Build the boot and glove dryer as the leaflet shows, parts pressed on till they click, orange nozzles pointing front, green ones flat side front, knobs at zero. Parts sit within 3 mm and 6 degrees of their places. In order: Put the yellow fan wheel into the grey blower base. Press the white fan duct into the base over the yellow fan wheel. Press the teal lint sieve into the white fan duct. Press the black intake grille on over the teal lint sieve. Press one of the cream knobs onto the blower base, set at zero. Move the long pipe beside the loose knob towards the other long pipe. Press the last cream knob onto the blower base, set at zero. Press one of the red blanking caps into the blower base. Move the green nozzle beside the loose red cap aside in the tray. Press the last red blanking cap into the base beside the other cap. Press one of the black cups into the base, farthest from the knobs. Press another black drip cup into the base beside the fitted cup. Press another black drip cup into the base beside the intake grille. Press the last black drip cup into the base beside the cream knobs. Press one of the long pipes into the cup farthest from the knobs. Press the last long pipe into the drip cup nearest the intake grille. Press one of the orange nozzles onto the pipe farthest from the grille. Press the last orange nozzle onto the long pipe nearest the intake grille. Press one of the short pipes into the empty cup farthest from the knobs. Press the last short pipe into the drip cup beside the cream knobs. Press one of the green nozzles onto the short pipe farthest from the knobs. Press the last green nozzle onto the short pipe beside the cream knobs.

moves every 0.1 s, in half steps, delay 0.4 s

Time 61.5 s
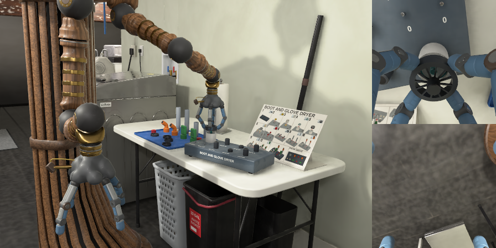C512 R437619474500600500557500582195t500390679i609500679m500609679r391500679e392572566 L537603707501600500402501518058t500539678i540500678m500461678r462500678e493501618

L498530502e500510506
L498528502
L498528502t500475488i465500482m499536481r535500482
L498524502500500500500t500475488i463501481m500538480r537500481
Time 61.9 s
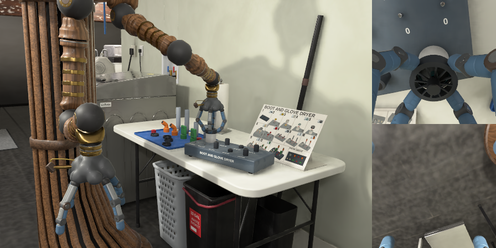C512 R437619474500600500557500582195t500390679i609500679m500609679r391500679e392572566 L537608707501600500402501518058t500539678i540500678m500461678r462500678e493503618

Lt500474487r537500480
hold
L498522502
L498508502
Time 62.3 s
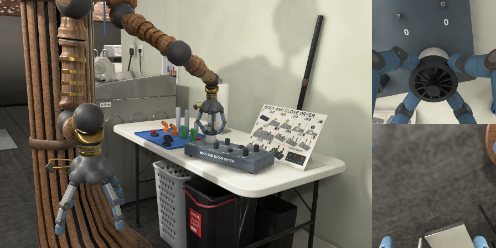C512 R436619474500600500557500582195t500390679i609500679m500609679r391500679e392571566 L537609707501600501402501518058t500538678i540499677m500461678r462500677e493504619

L498494502500500498500
L498492502
hold
hold
L498498502
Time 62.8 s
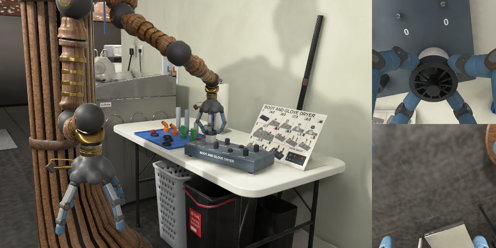C512 R437619474500600500557500582195t500390679i609500679m500609679r391500679e392572566 L537609707501600501402501518058t500538677i540500677m501461678r462500677e493504619

L500504502t500480491i471500486m500530485r529500486
Lt500493497i490500496m500511496r511500496
Lt500501500i500500501m500499500r499500500
Lt500501500i501500500m500499500r499500500
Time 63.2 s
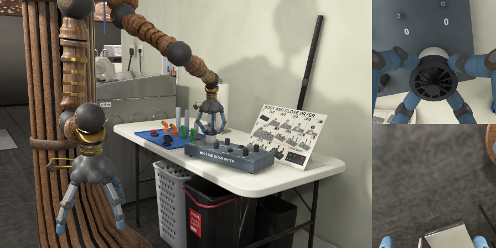C512 R437619474500600500557500582195t500390679i609500679m500609679r391500679e392572566 L537609707502600501402502518058t500538677i540500678m501461678r462500678e492504618

Lt500501500i501500500m500499500r499500500
Lt500501500i502500500m500498500r499500500
Lt500505500i505500500m500494500r494500500
Lt500506500i506500500m500494500r492500500
Li504500500r494500500
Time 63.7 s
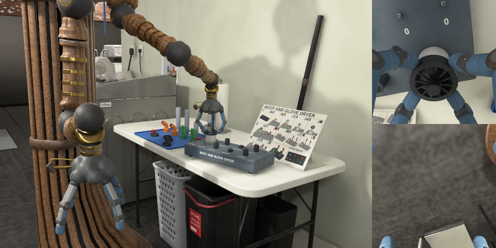C512 R437619474500600500557500582195t500390679i609500679m500609679r391500679e392572566 L537609707502600501402502518062t500541678i542500678m501459678r460500678e492505619

Lt500502501
hold
hold
L498488504
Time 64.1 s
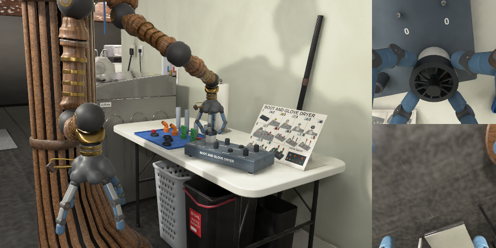C512 R437619474500600500557500582195t500390679i609500679m500609679r391500679e392572566 L537609707502600501402502518072t500546678i546500678m501454678r455500678e492505619

L498472504e506482496
L498450504e511470493
L495436508500498500500t500497500i498500500m499502500r501500500e511466491
L488440525500494500500t500492500i493500500m499508500r507500500e516472501
L480450545500490500500t500488500i489500500m500511500r511500500
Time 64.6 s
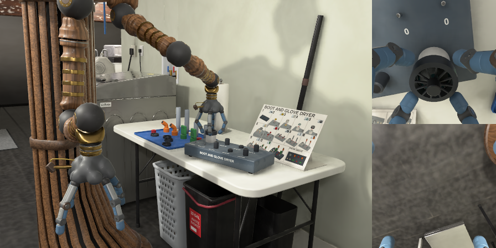C512 R437619474500600500557500582195t500390679i609500679m500609679r391500679e392572566 L537608707502600501402502518075t500548679i548500678m501453679r452500678e492504618

L468472570500484500500t500488500i489500500m500511500r511500500
L461488587500480500500i489500500m500511500r511500500
L458494597502478500500t500495500i496500500m500505500r505500500e543512560
L456494599502478498500t500497500i496500500m500505500r504500500e545510566
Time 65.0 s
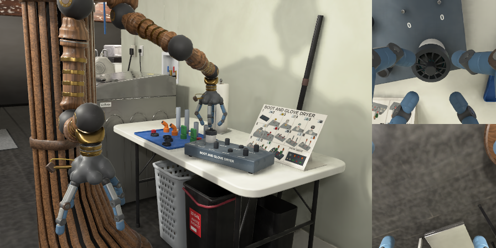C512 R437619474500600500557500582195t500390679i609500679m500609679r391500679e392572566 L536596709503600501401503516070t500544679i546500678m500455679r454500678e494498617

L456496599502476498500t500497499i497500499m500503499r503500499e543512570
L454496599502476498500t500490496i485500494m500515494r514500494e540514575
L454496599502478498500t500499500i500501500m500501500r501500500e538514579
L454496599502478498500t500495498i493500497m500508497r507500497e535514583
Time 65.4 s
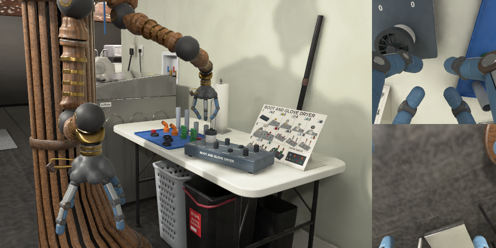C512 R437619474500600500557500582195t500390679i609500679m500609679r391500679e392572566 L528592727502600502400502502045t500532679i533500679m500468679r466500679e502499627

L456496599502476498500t500505502i505500503m500494503r495500503e533512587
L456494599502476498500e529512589
L456494599502478498500r496500503e525510590
L456496599502478496500e521508592
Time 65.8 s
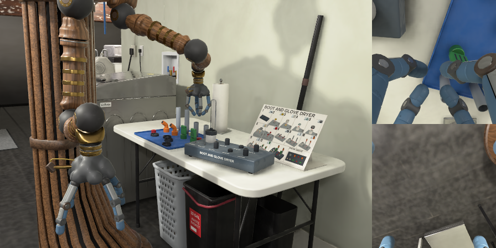C512 R437619474500600500557500582195t500390679i609500679m500609679r391500679e392572566 L519591748503600504401504485029t500525677i525500676m500476676r475500675e512502644

L454496597502476496500e517506594
L454496597502476498500e512504595
L454494597504478498500e508500595
L456494597504478496500
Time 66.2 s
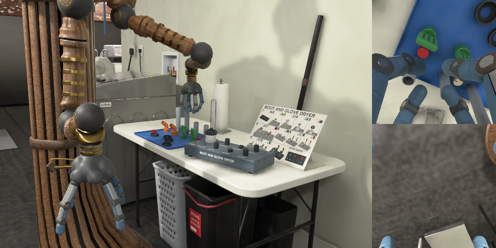C512 R437619474500600500557500582195t500390679i609500679m500609679r391500679e392572566 L510590770504600505406505467038t500529679i529500678m500471678r471500678e519504665

L456494597502478496500
L454494597502476496500e494496600
L454494597502476496500e490492596
L456496593504478496500e485494591
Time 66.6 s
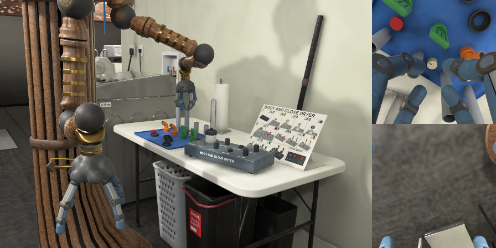C512 R437619474500600500557500582195t500390679i609500679m500609679r391500679e392572566 L500589791504600507413507451039t500530679i529500678m500471679r470500679e522505687

L462508577504482498500e482500575
L471522562502486498500
L481550539502490498500
L491576517e479534514
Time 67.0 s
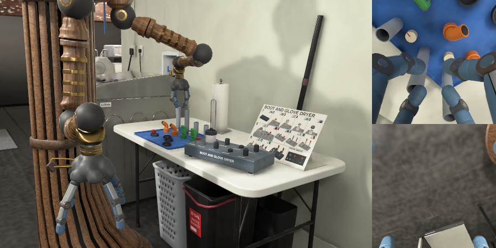C512 R437619475500600500557500582195t500390679i609500679m500609679r391500679e392572566 L491588813506599509423510437039t500530679i529500678m500471679r470500679e520504710

L496592506e478542504
L498598502e474546502
L496592500502498498500e474544502
L498576498e478536500
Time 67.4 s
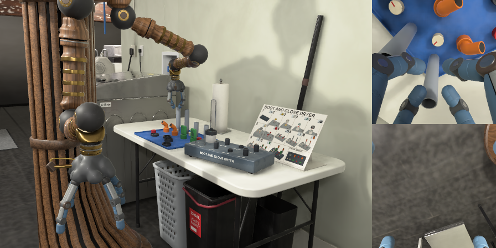C512 R437619475500600500557500582195t500390679i609500679m500609679r391500679e392572566 L484594828506599510431511428039t500530679i530500678m500471679r470500679e515506725

L498556498e484526499
L498534496e490516497
L498514496
hold
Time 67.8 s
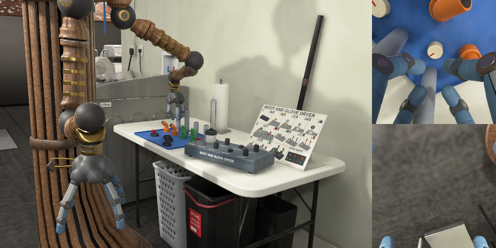C512 R437619475500600500557500582195t500390679i609500679m500609679r391500679e392572566 L484615829506599510432511428039t500530679i530500678m500471679r470500679e510515728

hold
hold
hold
hold
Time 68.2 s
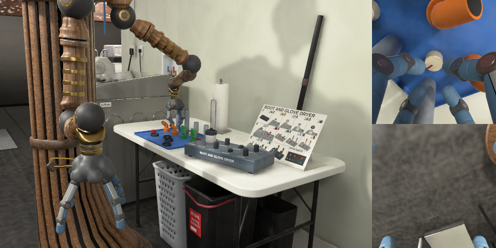C512 R437619475500600500557500582195t500390679i609500679m500609679r391500679e392572566 L484624829506599511432512427039t500530679i530500678m500471679r470500679e507519728

L498498496
L498496496
hold
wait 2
L498512498
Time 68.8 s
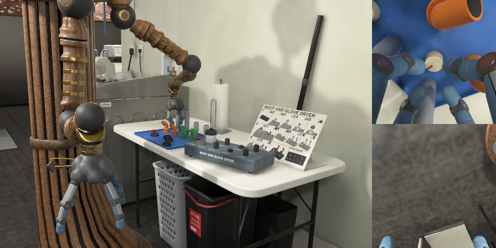C512 R437619475500600500557500582195t500390679i609500679m500609679r391500679e392572566 L484624829506599511432512428039t500530679i530500678m500471679r470500679e507519728

L498526498
L498534498
L498532500
L498526498e494508504
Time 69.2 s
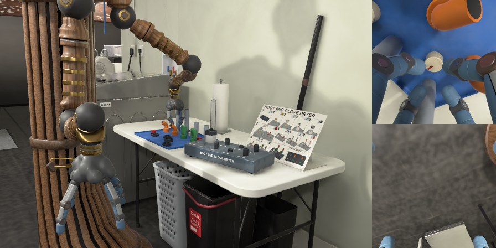C512 R437619475500600500557500582195t500390679i609500679m500609679r391500679e392572566 L484624829506599511432512428039t500530679i530500678m500471679r470500679e507519727

L498518498
L496512494
L493512489
L495506492
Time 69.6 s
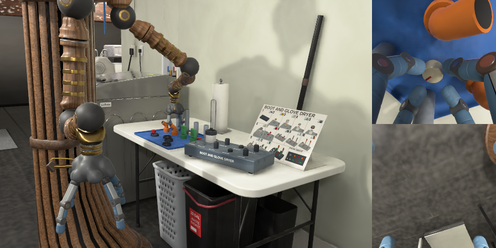C512 R437619475500600500557500582195t500390679i609500679m500609679r391500679e392572566 L484632828506599510432512427039t500530679i530500678m500471679r470500679e504522728

L496502496
L500498502
L502498506t500498500i498500500m500503500r503500500
Lt500495500i496500500m500505500r505500500
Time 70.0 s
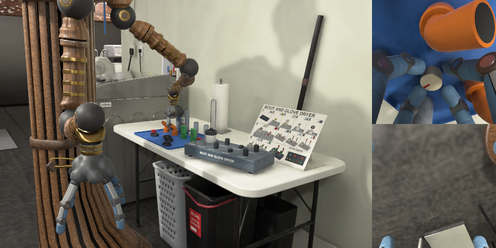C512 R437619475500600500557500582195t500390679i609500679m500609679r391500679e392572566 L483635827506599511432512428040t500530679i530500678m500470679r470500679e504524728

Li496500500m500505500r505500500
Lt500495500i496500500m500505500r505500500
Lt500495500i496500500m500505500r505500500
Lt500500501i495500500m500501500
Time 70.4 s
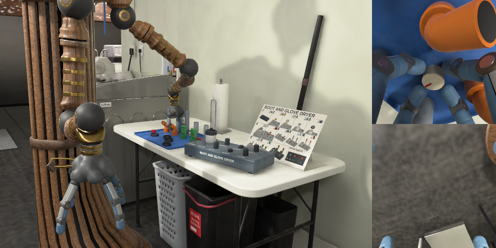C512 R437619475500600500557500582195t500390679i609500679m500609679r391500679e392572566 L483635828506599511432512428038t500529679i529500679m500471679r472500679e503524728

Lt500495497i493500496m500509495r508500495
Lt500485491i479500488m500523487r521500487
Lt500478487i470500481m500531480r531500480
Lt500478487i469500480m500532480r531500480
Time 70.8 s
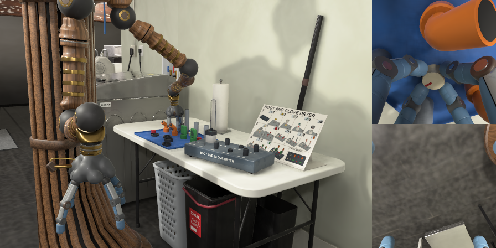C512 R437619475500600500557500582195t500390679i609500679m500609679r391500679e392572566 L483635828506599511432512428029t500524680i525500679m500475680r476500680e503524728

Lt500476485i466500477m500535476r534500477
Lt500475484i465499476m500536476r535500476
hold
L498496498i464499475m499536475
